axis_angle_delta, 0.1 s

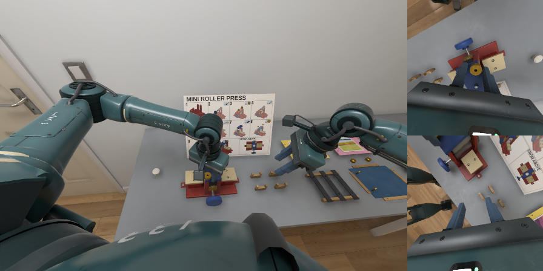R 439 -111 213, 1 35 -94, 100 0 1, 46. L 367 100 152, 0 0 -100, 20 98 0, 34. Base. Camera 107 27 599, 68 23 -70, 32 -95 0

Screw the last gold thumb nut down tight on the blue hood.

right position: 0.0 0.0 0.0
left position: 0.0 0.0 0.0; rotation: 0.00 0.00 1.00 28.5
